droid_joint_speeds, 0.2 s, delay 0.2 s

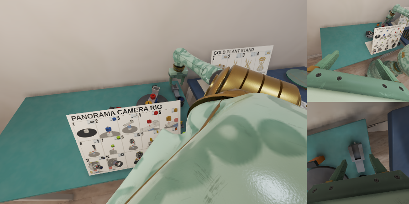R joints 7 59 8 65 89 -104 -127, 328 -659 65, -2 -1 -100, -72 -69 2, 67. L joints 69 67 -41 93 -91 98 -79, 490 311 411, 23 -72 -65, -96 -29 -2, 110. Torso joints 389. Base. Head -54 50. Camera 94 -62 621, 37 -52 -77, -81 -58 0

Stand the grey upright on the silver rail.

[0.03, -0.09, -0.06, -0.10, -0.14, 0.15, -0.11, 0.39, 0.00, 0.00, 0.00, 0.00, 0.00, 0.00, 0.00, 0.00, 0.000, 0.000, 0.000, 0.00, 0.00, 0.00]
